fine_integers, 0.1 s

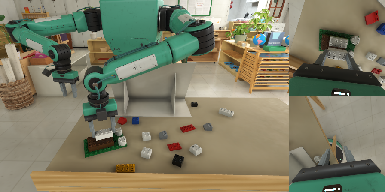R 451 -220 847, -1 0 -100, 4 -100 0, 46. L 640 57 814, 0 0 -100, -58 81 0, 62. Base. Camera 1081 337 1211, -86 -23 -45, -25 97 -1
45075,-21989,84732,31408,589,-86,4645,64003,5704,81438,-9593,29877,-34,6244,0,0,0

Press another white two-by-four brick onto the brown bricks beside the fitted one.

45072,-21983,84738,31405,591,-86,4644,64005,5758,81449,-9601,29875,-29,4945,2,-6,0
